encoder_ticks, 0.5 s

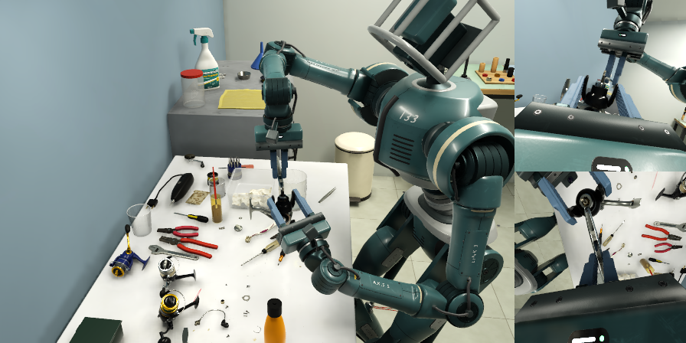R joints 110 19 -93 97 -70 89 -1, 411 -16 1032, -1 4 -100, 98 -19 -2, 12. L joints 5 18 -9 108 -53 56 -76, 425 71 1008, 22 -88 43, -97 -20 9, 56. Torso joints 353. Base. Camera 691 967 1609, -19 -85 -49, -97 23 -2
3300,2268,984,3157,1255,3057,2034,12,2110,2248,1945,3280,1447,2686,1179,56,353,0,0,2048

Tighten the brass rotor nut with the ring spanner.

3239,2162,1013,2898,1208,3124,1284,0,2110,2248,1945,3280,1448,2686,1179,46,353,0,0,2048
